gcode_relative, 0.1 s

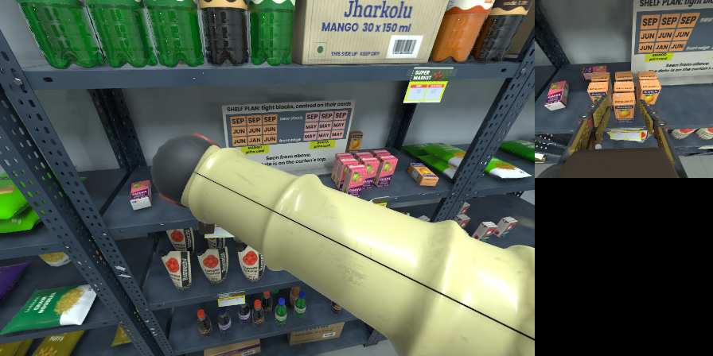R 516 225 108, 81 0 -59, 0 -100 0, 58. Base. Head -10 32. Camera 60 177 397, 83 -15 -53, -17 -98 0

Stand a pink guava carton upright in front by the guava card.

G91 G1 X7.6 Y3.1 Z8.5 A0.0 B0.0 C0.0 S98.2
